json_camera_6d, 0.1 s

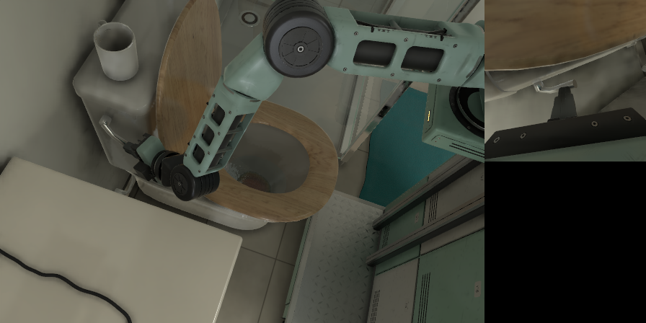R -259 -31 927, -74 -30 60, 28 67 68, 0. Camera 1548, 13 -43 -89
{"arm": {"position": [-0.259, -0.031, 0.927], "rotation": [0.607, -0.679, 0.414, 0.284, 0.671, 0.685], "gripper": 0.000}}

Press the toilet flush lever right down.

{"arm": {"position": [-0.259, -0.031, 0.927], "rotation": [0.607, -0.679, 0.414, 0.284, 0.672, 0.684], "gripper": 0.000}}
